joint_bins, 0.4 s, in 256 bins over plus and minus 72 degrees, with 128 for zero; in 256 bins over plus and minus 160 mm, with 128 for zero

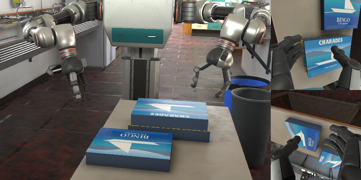R joints 76 31 -74 67 -98 69 22, 714 -138 933, 27 32 -91, -94 -13 -32, 71, tips 0 -48 145, 23 41 147, 0 41 147, -23 41 147. L joints 94 50 -102 70 -69 63 -82, 691 310 984, 25 -34 -91, -16 -94 31, 72, tips 0 48 145, 23 -42 146, 0 -42 146, -23 -42 146. Torso joints 689. Base. Camera 1881 188 1314, -95 -10 -28, -12 99 2

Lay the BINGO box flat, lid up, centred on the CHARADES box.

120 125 131 117 132 110 58 135 128 133 128 128 126 128 128 126 128 128 126 128 111 120 137 112 138 112 107 125 128 125 128 128 127 128 128 127 128 128 127 128 129 128 128 128
